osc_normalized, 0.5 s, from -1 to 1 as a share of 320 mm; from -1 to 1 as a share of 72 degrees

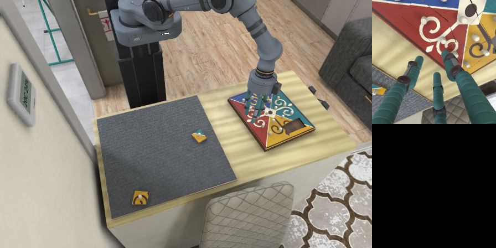R 592 355 74, 17 -8 -98, -6 99 -9, 44. Base. Camera 1136 -127 921, -56 19 -81, 32 95 0

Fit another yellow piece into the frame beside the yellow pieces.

[0.141, -0.430, 0.016, -0.003, -0.004, 0.091, 0.31, 0.000, 0.000, 0.000]
